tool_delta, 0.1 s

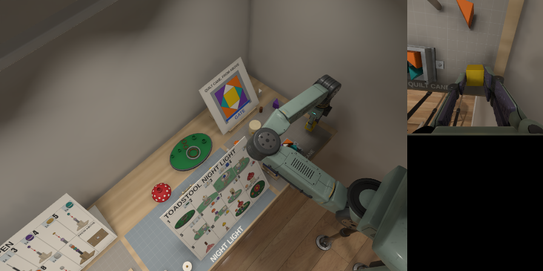R 381 1043 655, 0 100 0, 64 0 77, 34. Base. Camera 1119, -10 86 51, 99 11 0

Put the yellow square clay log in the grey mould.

R500493458500500527491 B500500500
